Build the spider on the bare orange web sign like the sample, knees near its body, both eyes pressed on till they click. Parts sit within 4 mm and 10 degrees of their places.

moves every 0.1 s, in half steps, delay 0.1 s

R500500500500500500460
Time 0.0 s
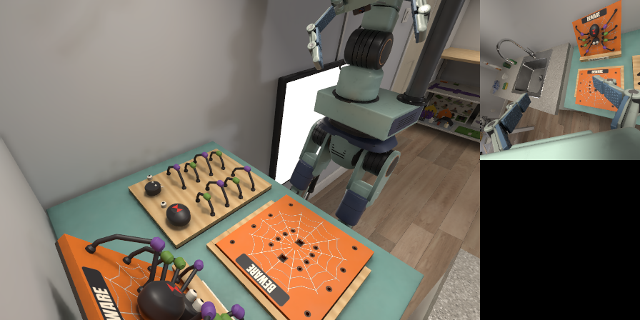C534 R548521361495563422415538536138e611451474

R493506500502502501460
R478516500505504503460
R455534499509510504460
R429552498515514506466
R403570500519518511500
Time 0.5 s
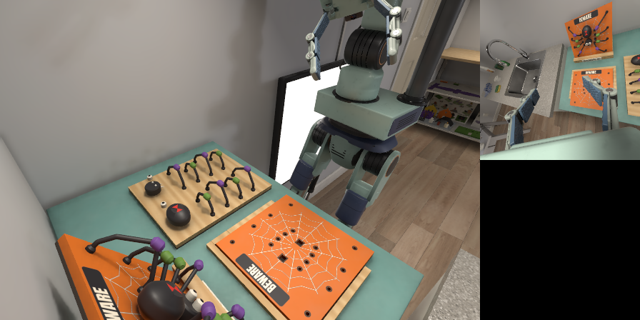C534 R541527361489566426416534542097e609451471

R383582505522522515500
R379588507522522515500
R377590511520520516500
R381588509518518517500
R388584509513516516500
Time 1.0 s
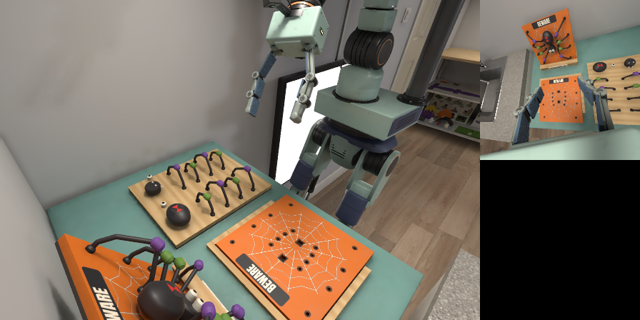C534 R510549363469577444422514561084e589449454

R395584509510514517500
R399584506509514516500
R406584504504512515500
R415582500500508514500
R422578501497506512500
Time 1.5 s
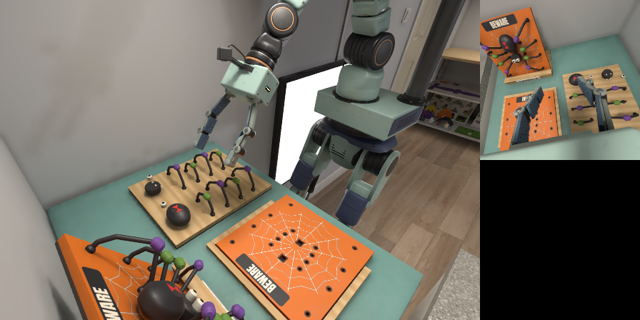C534 R483572364453576454429499571084e564457440

R428576495493506510500e379570522
R436572491489506509500e388576526
R446570490486504510500
R457566492487504508500
R470558491488504507500
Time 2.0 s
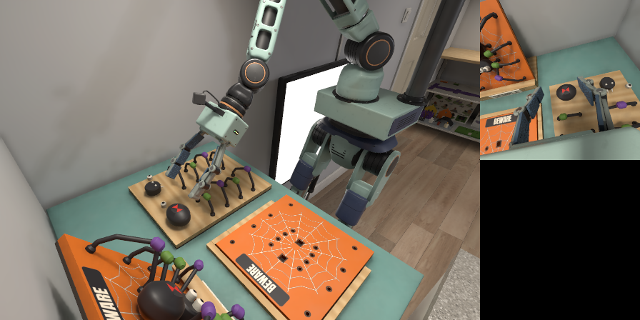C534 R465593363445568452433498574084e533476446

R485546494
R494534498496500502500
R497522501
R500512500
R501506498
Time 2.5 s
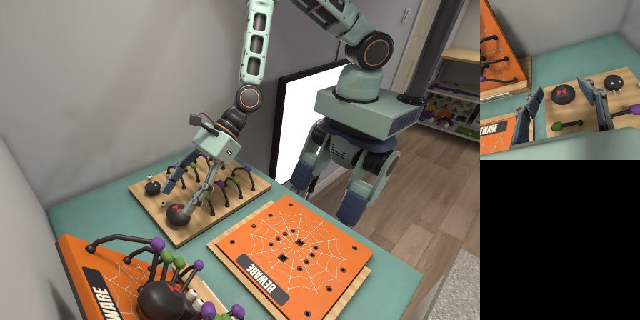C534 R462603363442564449434500575084e521489449

hold
R500500500
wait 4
R500506500
R502512501
R500522500
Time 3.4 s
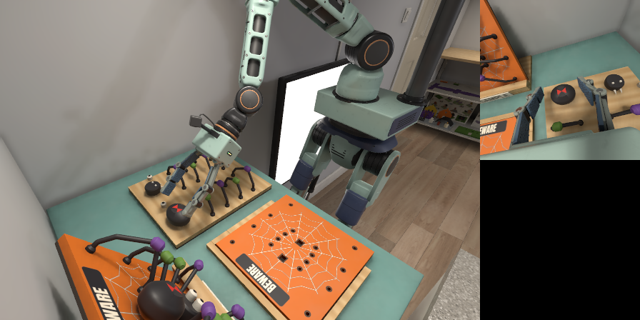C534 R462604362442564449434500575084e521490449

R500530500
R500534500
R500532500
R500524500
R502516501
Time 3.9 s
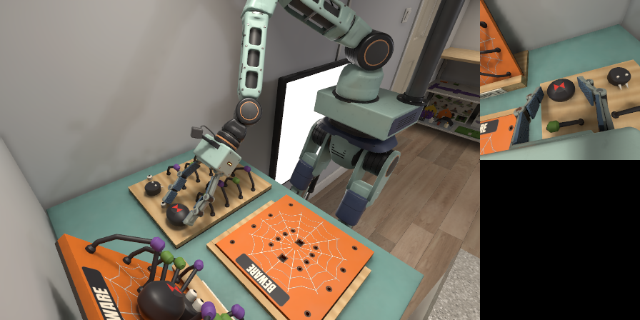C534 R462611362442564449434499575084e517497449

hold
R500502500
hold
hold
R500500500500500500476
hold
